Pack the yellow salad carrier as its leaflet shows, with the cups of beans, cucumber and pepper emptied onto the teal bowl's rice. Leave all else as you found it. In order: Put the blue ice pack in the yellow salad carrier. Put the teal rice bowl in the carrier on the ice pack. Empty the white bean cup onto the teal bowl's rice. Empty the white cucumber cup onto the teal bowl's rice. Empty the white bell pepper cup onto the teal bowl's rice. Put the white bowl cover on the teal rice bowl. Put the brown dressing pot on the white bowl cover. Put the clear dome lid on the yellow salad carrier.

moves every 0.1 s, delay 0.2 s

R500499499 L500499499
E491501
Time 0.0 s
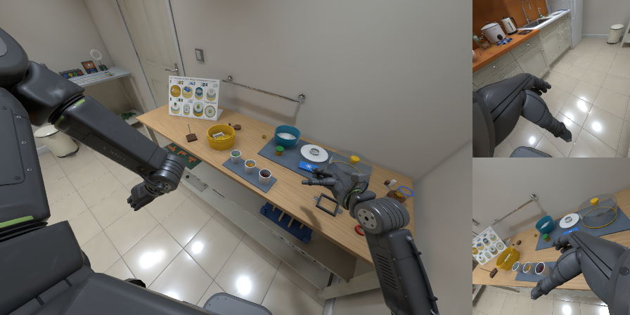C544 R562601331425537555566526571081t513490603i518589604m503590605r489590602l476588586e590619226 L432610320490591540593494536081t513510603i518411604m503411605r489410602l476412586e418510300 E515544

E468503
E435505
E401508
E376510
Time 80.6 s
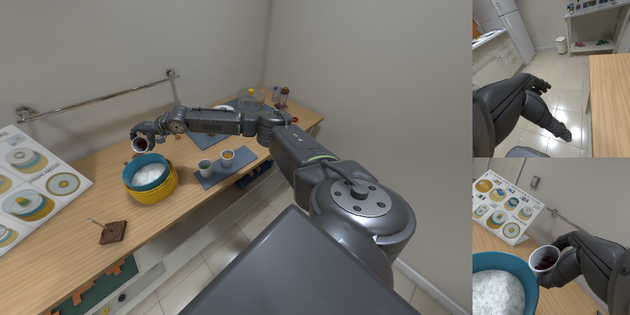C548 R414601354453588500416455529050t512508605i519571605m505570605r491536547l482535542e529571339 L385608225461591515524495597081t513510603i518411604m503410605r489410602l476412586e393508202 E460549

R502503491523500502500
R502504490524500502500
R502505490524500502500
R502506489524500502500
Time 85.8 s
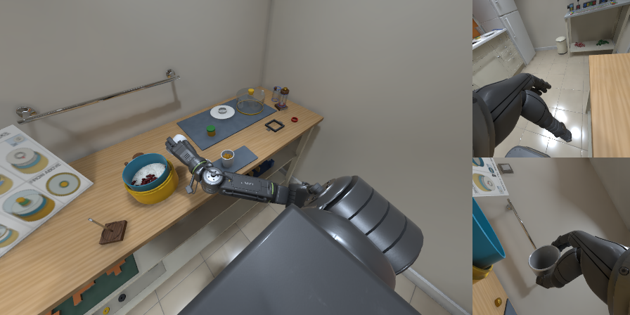C548 R449603353451541577452413516050t513508604i519572605m505570605r491536547l482535542e555615304 L385608226461591515524495597081t513510603i518411604m503410605r489410602l476412586e393508203 E460549

R541503516478510519500
R541503516478510519500
R541503516478510519500
R542503516478510519500
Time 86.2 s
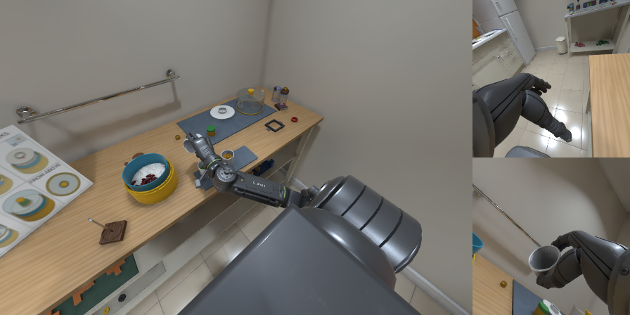C548 R463604359449549571476413544050t513508604i520571605m505570605r491536547l482535542e563615299 L385608226461591515524495597081t513510603i518411604m503410605r489410602l476412586e393508203 E460549

R542504516478510519500e518497488
R542504516478510519500e518496490
R542504516478510519500e518495491
R542503516478510519500e518494492
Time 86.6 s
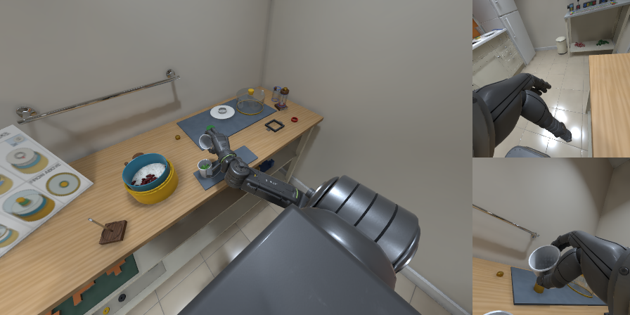C548 R477606364444555562502426567050t512508604i520571605m505571605r491536547l482535542e570614294 L385608226461591515524495597081t513510603i518411604m503410605r489410602l476412586e393508203 E460549

R542504516478510519500e518492493
R542505516478510519500e518491493
R542507516478510518500e517491493
R542513516478510518500e516492492
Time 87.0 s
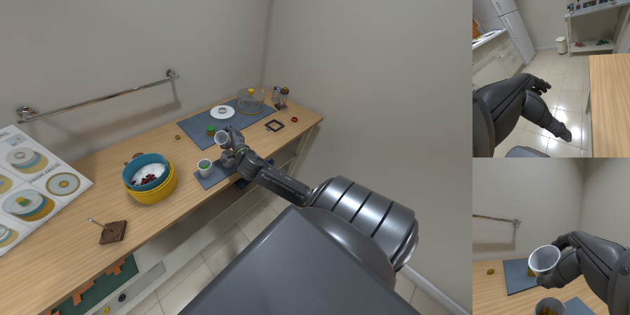C548 R491607370438557553525450583050t512508604i520571605m505571605r491536547l482535542e577612291 L385608226461591515524495597081t513510603i518411604m503410605r489410602l476412586e393508203 E460549

R541520515478510518500e515493490
R538530514480509517500t503523497m500488498e512495488
R533537512482508515500e508498487
R525540509487506511500e502502488
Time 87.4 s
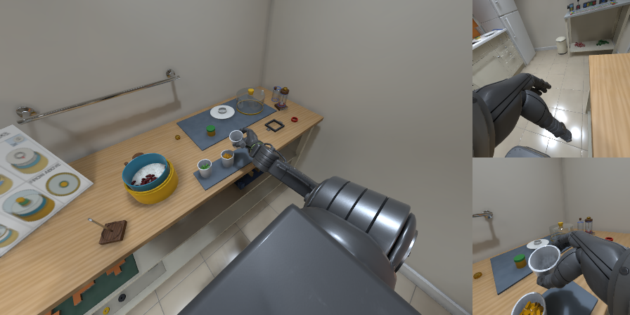C548 R505614375431556546543481588050t512508604i520571605m505571605r491536547l482535542e583609287 L385608226461591515524495597081t513510603i518411604m503410605r489410602l476412586e393508203 E460549

R517538506491504507500e497506489
R509531502e495507491
R504524500498501501500t501518498i499492500m500491499e494507493
R501515499t500506500i500497500m500497500e495505496
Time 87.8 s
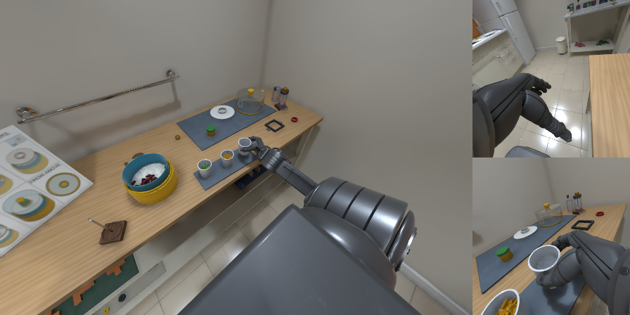C548 R512627378427554542549498587050t513508605i520571605m505570605r491536547l482535542e583610283 L385608226461591515524495597081t513510603i518411604m503410605r489410602l476412586e393508203 E460549

R500508499t500499500i500501500m500501500e496503498
Rt500499500i500501500m500501500e498501499
Rt500499500i500502500m500502500
Rt500498500i500502500m500502500
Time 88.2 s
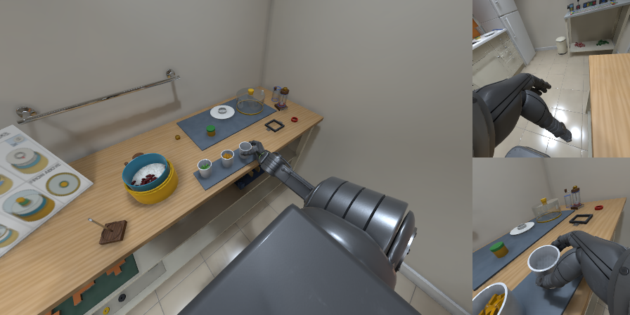C548 R512632378427554542549498587054t514506605i520573605m505572606r491536547l482535542e582611282 L385608226461591515524495597081t513510603i518411604m503410605r489410602l476412586e393508203 E460549

Rt500494500i500505500m500505500r500499501l500499501
Rt500493500i500507500m500507500r500498503
Rt499495500i500504500r500499505l500499503
Rl501498504
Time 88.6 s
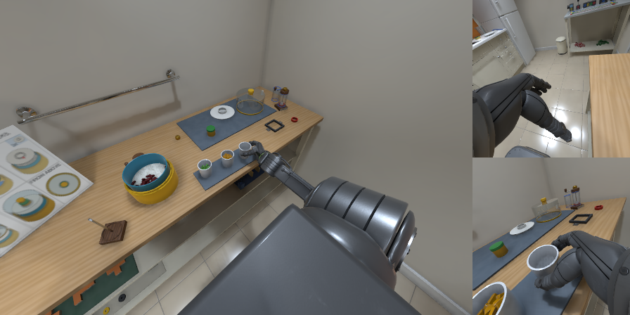C548 R512632378427554542549498587066t513500605i520579605m505578606r491534549l481534543e582612282 L385608226461591515524495597081t513510603i518411604m503410605r489410602l476412586e393508203 E460549

Rr500500502l501499505
Rr500500502l500500503
Rl500500502
R502496498r500500502
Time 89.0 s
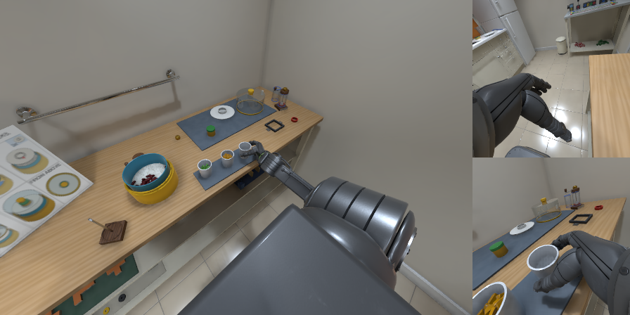C548 R512632378427554542549498587068t513498605i520579605m505580606r491534552l482533548e582612282 L385608226461591515524495597081t513510603i518411604m503410605r489410602l476412586e393508203 E460549

R504492497r500500502l501500501
R508485495
R509478492t500499500i500502500m500501500e515488500
R504470488500499500500l500500501e517486502
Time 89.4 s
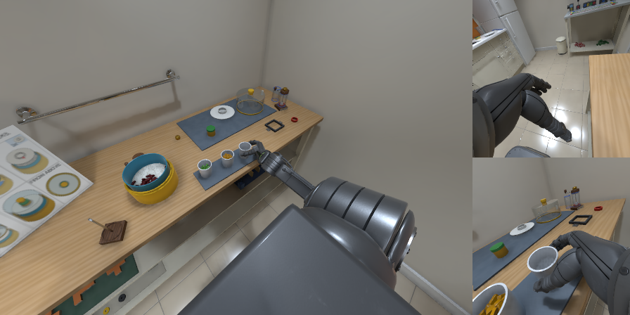C548 R513630378427554542549498587068t513498605i520579605m505580606r491534555l482533549e583610281 L385608226461591515524495597081t513510603i518411604m503410605r489410602l476412586e393508203 E460549

R495467484500497500500e515486505
R481470479500493500500
R467477475500491500500
R455486470499488500500
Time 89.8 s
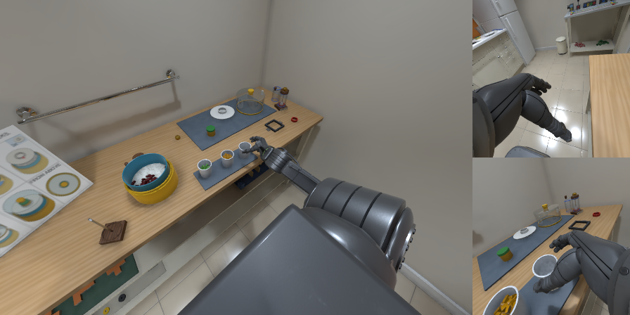C548 R511618371425554539545498589071t512497605i520581605m505581606r491534555l482533550e588606283 L385608226461591515524495597081t513510603i518411604m503410605r489410602l476412586e393508203 E460549

R448493467499487500500e486507514
R445498466499486500500e483509515
R445501466499486500500e479511514
R450505469499487500500e478513511
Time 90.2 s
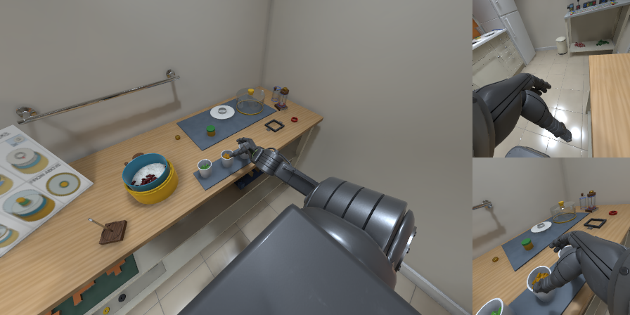C548 R495616362421555528533499594071t512497605i520581605m505581606r491534555l482533550e584608287 L385608226461591515524495597081t513510603i518411604m503410605r489410602l476412586e393508203 E460549

R457507473499489500500e479512507
R470508480499492500500
R481507487499495500500
R491505493500497500500
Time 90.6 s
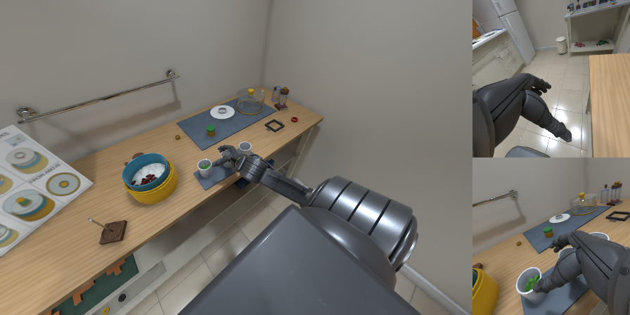C548 R479618352419555517520500598071t512497605i520581605m505581606r491534555l482533550e577613289 L385608226461591515524495597081t513510603i518411604m503410605r489410602l476412586e393508203 E460549

hold
hold
hold
hold
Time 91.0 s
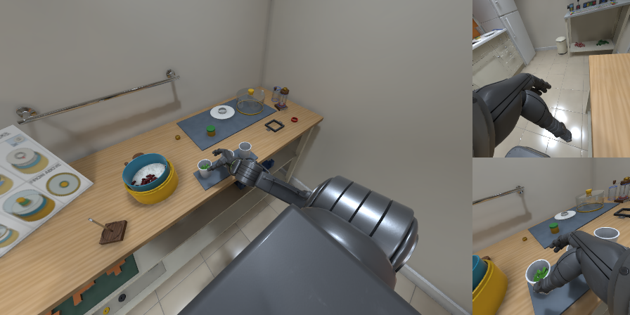C548 R477620350418556515518500598071t512497605i520581605m505581606r491534555l482533550e575613289 L385608226461591515524495597081t513510603i518411604m503410605r489410602l476412586e393508203 E460549

hold
R499502500
R496505500
R492511501
R489516501t500502500i500497500m500498500
R487520502t500504500i500495500m500496500
R486521501t500504500i500495500m500496500
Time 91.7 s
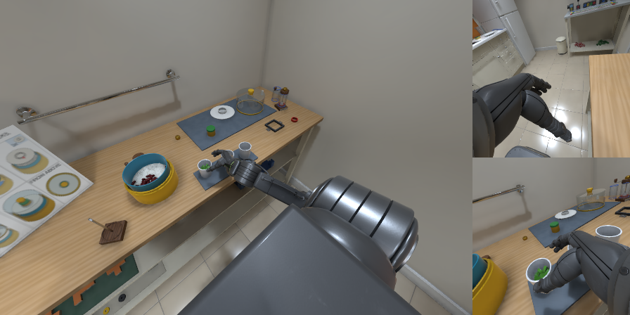C548 R474623351418555515518500598070t513498605i520581605m505580606r491534555l482533550e573615289 L385608226461591515524495597081t513510603i518411604m503410605r489410602l476412586e393508203 E460549

R488518501t500504500i500495500m500495500
R490514501t500504500i500495500m500495500
R494510501t500504500i500495500m500495500
R497506500t500504500i501500500m500495500
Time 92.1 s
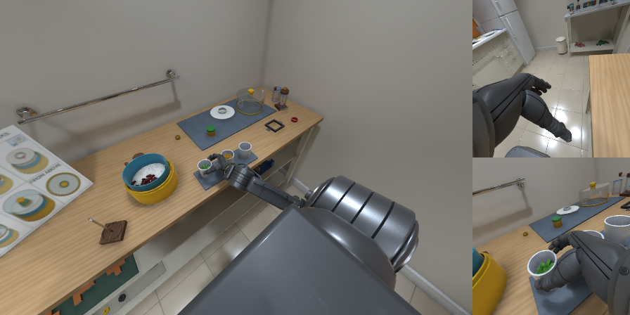C548 R470629351418555515518500598060t513502605i520575605m505575606r491534555l482533550e568618287 L385608226461591515524495597081t513510603i518411604m503410605r489410602l476412586e393508203 E460549

R499503500t500504500i500501500m500495500
Rt500499500m500498500
Rt500507500i499495500m500497499l500500499
Rt500516499i499491500m500493498r500500498l500500498
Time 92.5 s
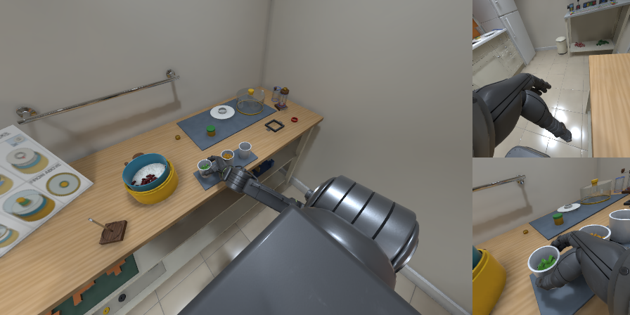C548 R469631352418555515518500598054t513505605i520574605m505571606r491534555l482533550e566619286 L385608226461591515524495597081t513510603i518411604m503410605r489410602l476412586e393508203 E460549

R500499499t501523498i499489500m500490498l501500498
Rr500500498l501500498e501499504
Rt501522497i500489499m500489498r500500498l501501498
Rr500500498
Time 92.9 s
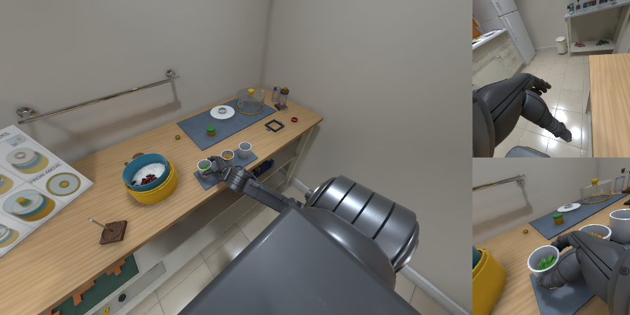C548 R469631352418556515518500598051t513507605i519571606m505570605r491534553l482533548e566619287 L385608226461591515524495597081t513510603i518411604m503410605r489410602l476412586e393508203 E460549

Rr500500498l500500498
Rr500500498l500500498
R501497500
R501495500r500500498l500500498
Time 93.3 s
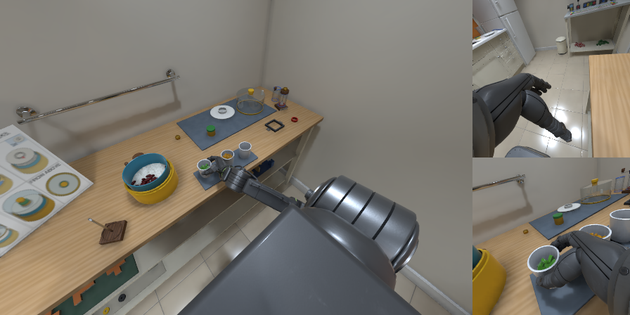C548 R469631351418556515518500598050t513507605i520570606m506570605r492534551l482534546e567619287 L385608226461591515524495597081t513510603i518411604m503410605r489410602l476412586e393508203 E460549

R500490500500499500500
R498486499501498499500
R493481500503496498500t502522497r500501498l500501499
R489477501505494497500
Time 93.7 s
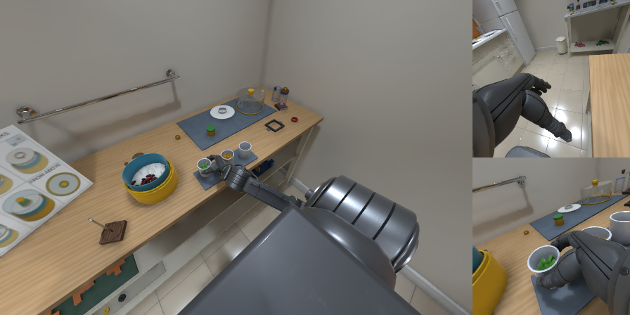C548 R468629352418556514517500599050t512507605i520570605m506570605r492534549l482533544e567618289 L385608226461591515524495597081t513510603i518411604m503410605r489410602l476412586e393508203 E460549

R483475502506491495500
R479476502508489494500
R474477503510486493500
R471478503511485492500
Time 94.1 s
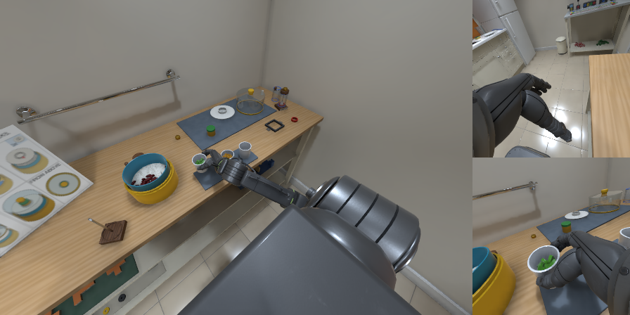C548 R463621352420559511507492599050t512507605i520570605m506570605r492535547l482535543e564616297 L385608226461591515524495597081t513510603i518411604m503410605r489410602l476412586e393508203 E460549

R469479504512484491500
R469479503512483491500
R469480503512483491500
R469479503512483491500e479477535
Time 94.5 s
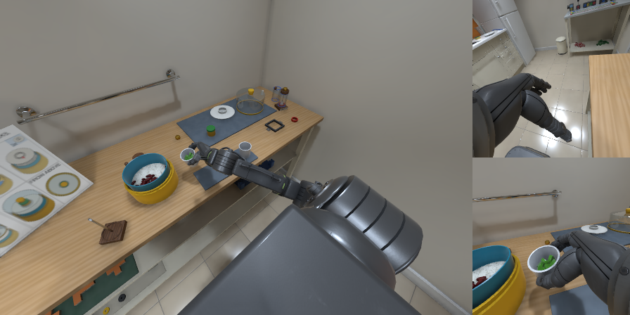C548 R452614353426567505487479597050t512507605i520570605m506570605r492535547l482535543e558611309 L385608226461591515524495597081t513510603i518411604m503410605r489410602l476412586e393508203 E460549

R469480504512483491500
R468480504512483491500
R468480504512483491500
R468481503511483491500
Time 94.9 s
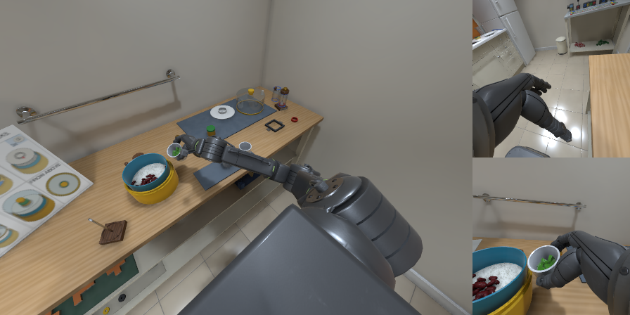C548 R441608355433574500465468588050t513507605i520570605m506569605r492535547l482535543e551603320 L385608226461591515524495597081t513510603i518411604m503410605r489410602l476412586e393508203 E460549

R468483503511483491500t503522497i499489499m499489498r500501499
R469485502512484491500
R470487502512485492500
R472490502511486493500
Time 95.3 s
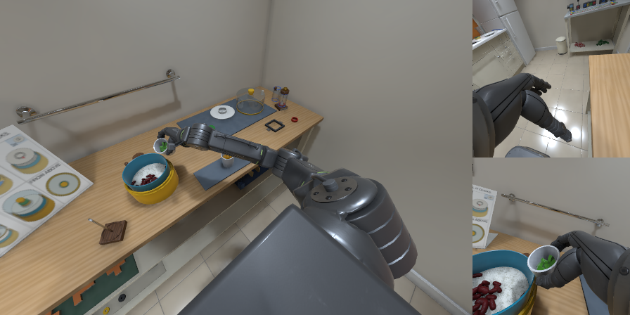C548 R430603356442582498444462574050t514507605i520570605m505569605r492536547l482535543e541595328 L385608226461591515524495597081t513510603i518411604m503410605r489410602l476412586e393508203 E460549

R477494502509488494500
R481496501507490495500
R488497501505493496500
R492497500503495498500t500522497m500490498
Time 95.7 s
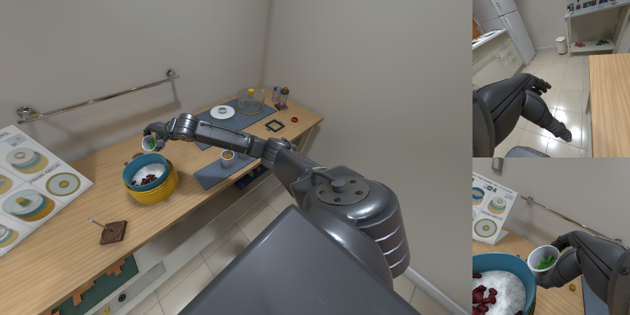C548 R421601357450586500431460560050t515507605i520570605m505569605r492536547l482535543e533589332 L385608225461591515524495597081t513510603i518411604m503410605r489410602l476412586e393508203 E460549

hold
hold
hold
hold
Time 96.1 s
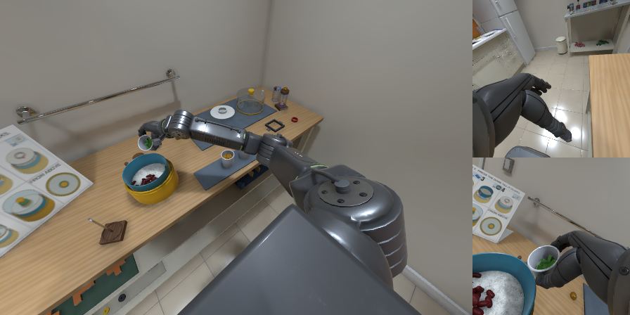C548 R419600357451587500427459555050t514507605i520570605m505569605r492536547l482535543e530587333 L385608225461591515524495597081t513510603i518411604m503410605r489410602l476412586e393508203 E460549

hold
Rt499522497
R501499499501500499500
R501499499503500499500
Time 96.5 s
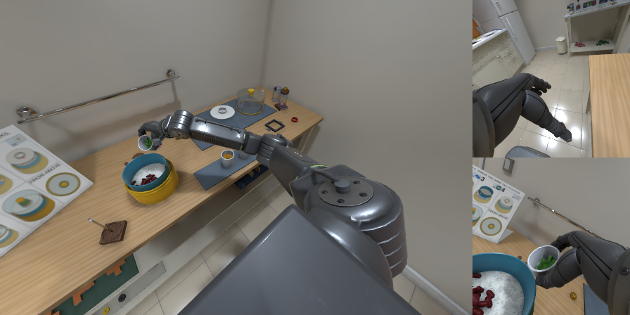C548 R419600357451587500427459555050t514507605i520570605m505569605r492536547l482535543e530587333 L385608225461591515524495597081t513510603i518411604m503410605r489410602l476412586e393508203 E460549

R500499499506500498500
R500500498511500497500
R500501498516500496500
R500501497520500496500
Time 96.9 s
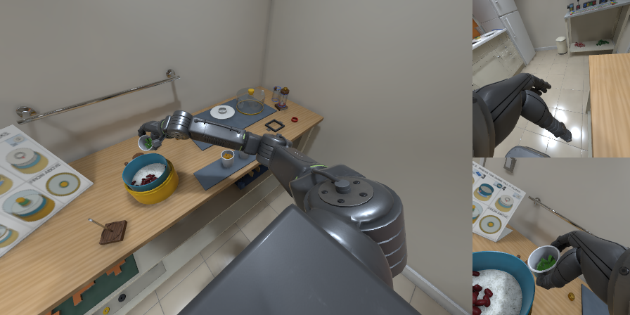C548 R419600357453588506426458553050t512507605i520570605m505569605r492536547l482535543e530587333 L385608225461591515524495597081t513510603i518411604m503410605r489410602l476412586e393508203 E460549

R499502496522500495500
R499503496522500495500
R498504495523500495500
R499504495523500496500e496506496
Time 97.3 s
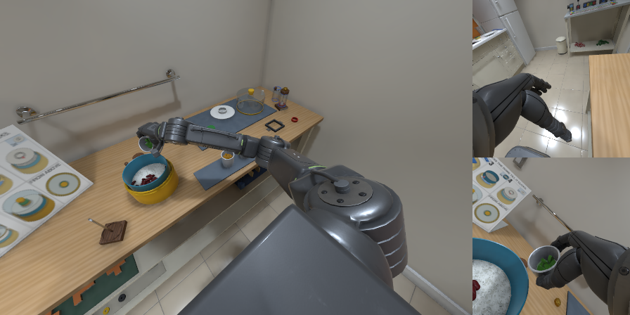C548 R418601357458587528424450541050t513507605i520570605m505569605r492536547l482535543e529589332 L385608225461591515524495597081t513510603i518411604m503410605r489410602l476412586e393508203 E460549

R499504494523500496500
R499505493523500496500
R499506493523500496500
R499506493523500496500
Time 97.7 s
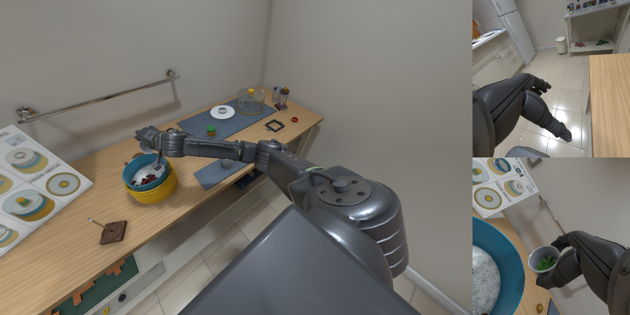C548 R418603356463578551421445526050t513507605i520570605m505569605r492536547l482535543e528591330 L385608225461591515524495597081t513510603i518411604m503410605r489410602l476412586e393508203 E460549

R499506493523500496500
R499506492523500496500
R499506492523500496500
R499505492522500496500
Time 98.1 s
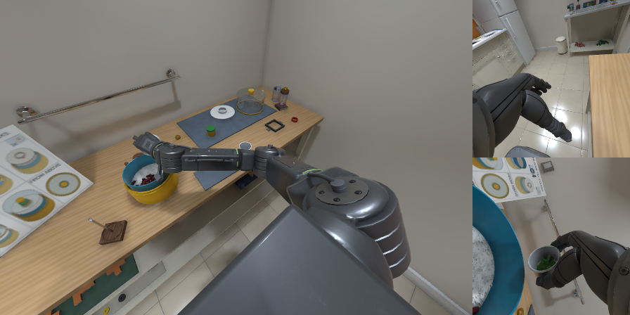C548 R417605355466562571418444510050t513507605i520570605m505569605r492536547l482535543e526595327 L385608225461591515524495597081t513510603i518411604m503410605r489410602l476412586e393508203 E460549

R500505492521500496500e496505495
R500504492519500496500
R500503493517500497500
R500503494516500497500
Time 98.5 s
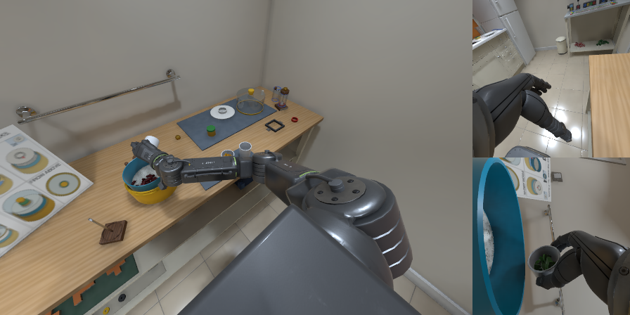C548 R417606353469543585415447496050t513507605i520570605m505569605r492536547l482535543e525598325 L385608225461591515524495597081t513510603i518411604m503410605r489410602l476412586e393508203 E460549

R501503494516500497500
R501503493516500497500
R502504493516500497500
R502503493516500497500
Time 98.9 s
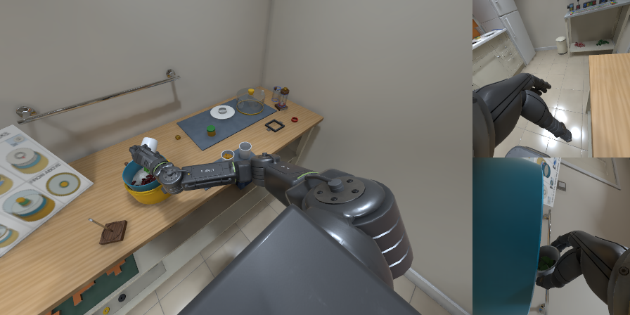C548 R417607351471525592413453485050t513507605i520570605m505569605r492536547l482535543e525600323 L385608226461591515524495597081t513510603i518411604m503410605r489410602l476412586e393508203 E460549

R502502492516500497500
R503501492515500498500
R503501492515500498500t502522497i499490499m500490499
R503500491516500497500
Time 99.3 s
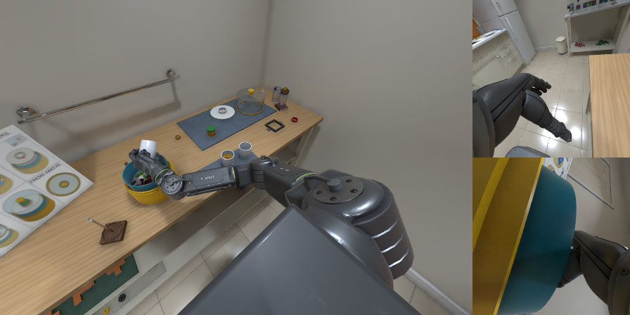C548 R417608348471510595412459477050t513507605i520570605m505569605r492536547l482535543e525601322 L385608226461591515524495597081t513510603i518411604m503410605r489410602l476412586e393508203 E460549

R503498490517500497500
R503495488517500497500e498498502
R502493487517500497500
R502492487517500497500
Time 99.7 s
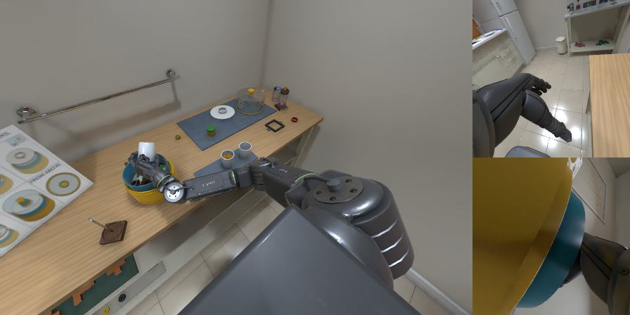C548 R418607345471492595410468470050t514507605i520571605m505569606r492536547l482535543e524602322 L385608226461591515524495597081t513510603i518411604m503410605r489410602l476412586e393508203 E460549

R502493489515500497500
R502494491511500498500
R502496494507500499500
R501497497504500500500
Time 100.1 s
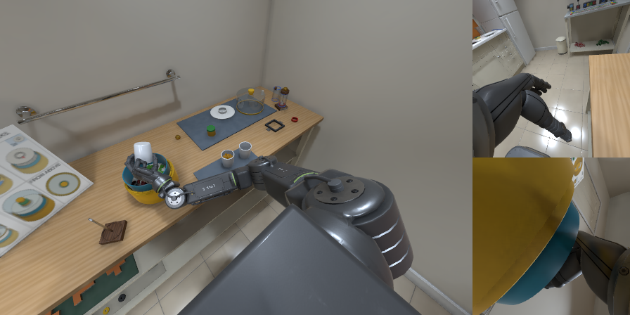C548 R418604341470476592409477465050t514507605i520571605m505569606r492536547l482535543e524601322 L385608226461591515524495597081t513510603i518411604m503410605r489410602l476412586e393508203 E460549

Rt499522497i499489499
hold
hold
R501498501497500500500
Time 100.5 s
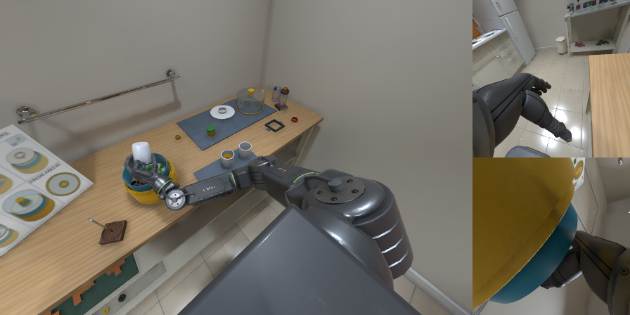C548 R418603340470472591409478464050t513507605i520571605m505569606r492536547l482535543e524601322 L385608226461591515524495597081t513510603i518411604m503410605r489410602l476412586e393508203 E460549

R501496503494500500500
R501492508488500501500
R500488511482500502500
R500485514476500504500
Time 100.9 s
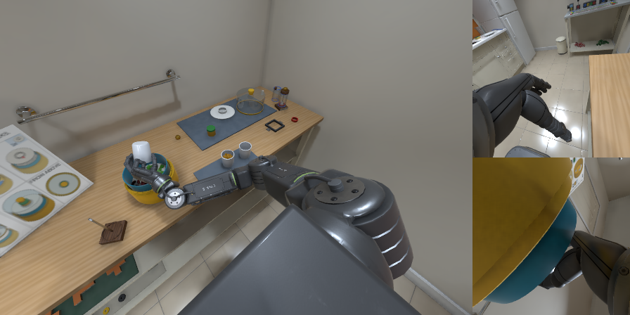C548 R418602342471478593409476466050t513507605i520571605m505570606r492536547l482535543e524601323 L385608226461591515524495597081t513510603i518411604m503410605r489410602l476412586e393508203 E460549

R502485515473500505500
R506487514472500508500e505494506
R511491511473501511500e507497503
R516496507474503514500e510504498
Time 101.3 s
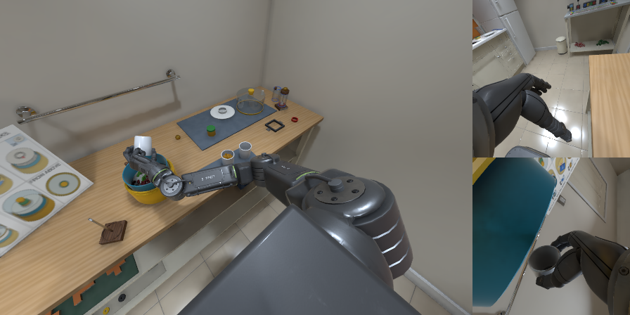C548 R418599347471506595411462476050t513507605i520571605m505570606r492536547l482535543e526599324 L385608226461591515524495597081t513510603i518411604m503410605r489410602l476412586e393508203 E460549

R520501504475505516500e512510494
R523504502476506518500e514513491
R524505502477506519500
R525505502477507519500
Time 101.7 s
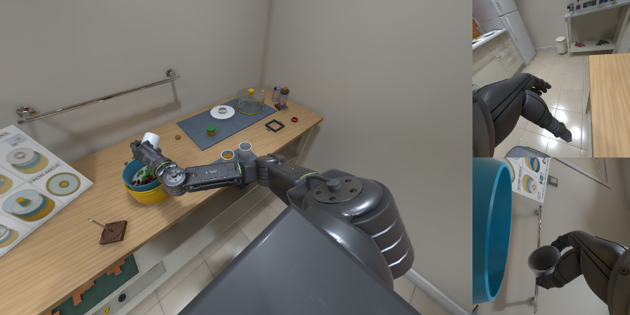C548 R424599349472531591420441495050t513507605i520571605m505570606r492536547l482535543e530601323 L385608226461591515524495597081t513510603i518411604m503410605r489410602l476412586e393508203 E460549

R525505502477507519500
R525506502477507518500
R525507502477506518500e517510490
R525508502477506518500e517509491
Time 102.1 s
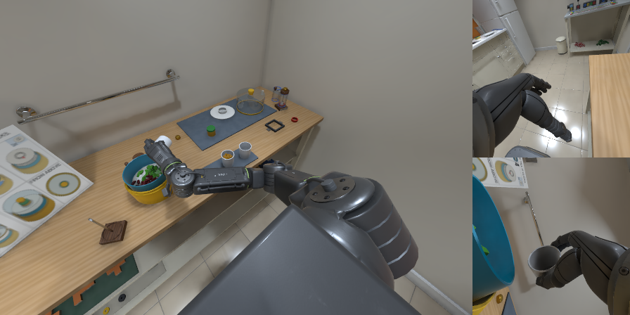C548 R432602349469549581436426520050t513507605i520571605m505570606r492536547l482535543e536606319 L385608226461591515524495597081t513510603i518411604m503410605r489410602l476412586e393508203 E460549

R525508502477507519500e518508490
R525508502477507519500
R525508502476507519500
R525509502476506518500
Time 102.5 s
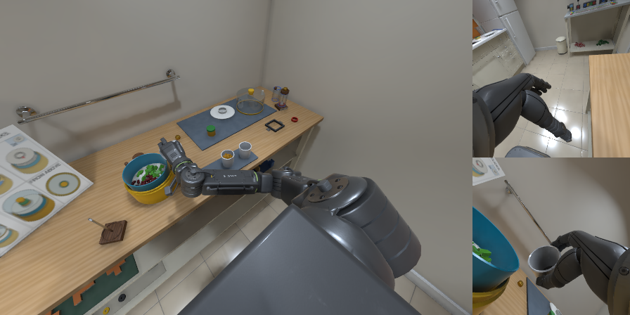C548 R441606350462563568456423547050t513507605i520571605m505570606r492536547l482535543e543609315 L385608226461591515524495597081t513510603i518411604m503410605r489410602l476412586e393508203 E460549

R525510502477506518500
R525511502477506518500
R526511503477507519500e522504489
R526511503477507519500
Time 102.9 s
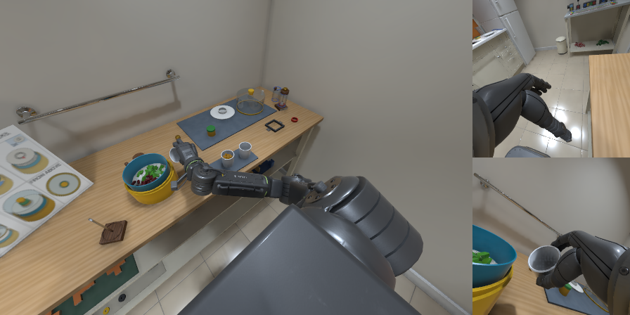C548 R450610350449571549479435573050t512507605i520571605m505570606r492536547l482535543e550612310 L385608226461591515524495597081t513510603i518411604m503410605r489410602l476412586e393508203 E460549

R526512503477506518500
R525513503477506518500t502522497m500489497
R525513502476506518500
R525514502476507518500
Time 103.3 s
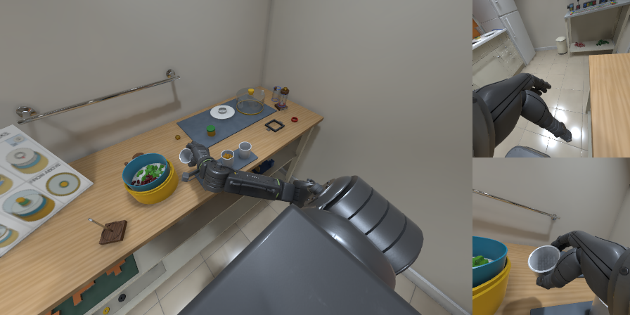C548 R457614351438570534496453588050t512507605i520571605m505570606r492536547l482535543e559612306 L385608226461591515524495597081t513510603i518411604m503410605r489410602l476412586e393508203 E460549

R525514502477506518500e524498486
R524516502479506517500e523497487
R521519501481505515500
R516523501486504511500
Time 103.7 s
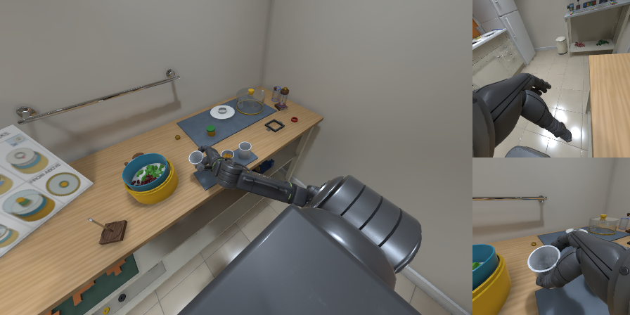C548 R465619351425563520510481598050t513507605i520570605m505569605r492536547l482535543e568612301 L385608226461591515524495597081t513510603i518411604m503410605r489410602l476412586e393508203 E460549

R511526500491503507500
R506524500495502503500
R502521499t501517499i499492500m500492499
R501514499t500506500i500497500m500497500
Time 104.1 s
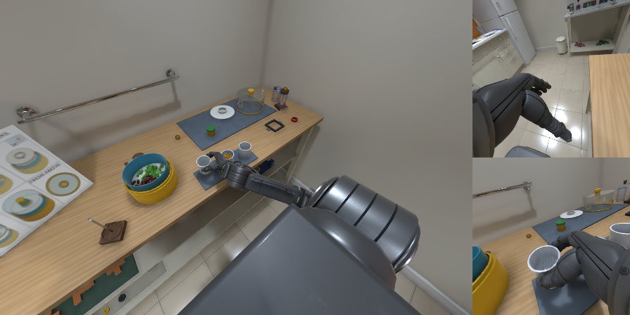C548 R469628352419557515516497599050t513507605i520570605m505569605r492536547l482535543e571613296 L385608226461591515524495597081t513510603i518411604m503410605r489410602l476412586e393508203 E460549

R500508499t500499500i500501500m500501500
Rt500499500i500501500m500501500
Rt500499500i500502500m500502500
Rt500498500i500502500m500502500
